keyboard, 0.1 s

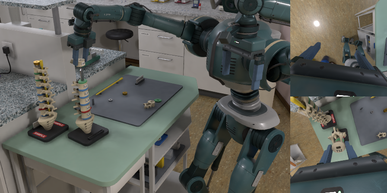R -276 476 1320, -19 97 14, 61 0 80, 41. L 257 378 880, 0 100 0, -46 0 89, 110. Base. Camera 1639, -1 44 90, 100 2 0

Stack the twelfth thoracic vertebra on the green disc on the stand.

R> f7 x4
